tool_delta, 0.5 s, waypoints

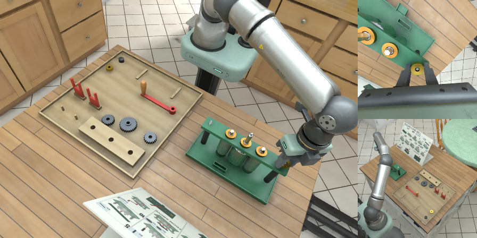R 357 574 286, 0 100 0, 99 0 13, 28. Base. Camera 718, 8 81 58, 99 -10 0

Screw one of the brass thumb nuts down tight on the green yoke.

R500499500500500631472 B500500500
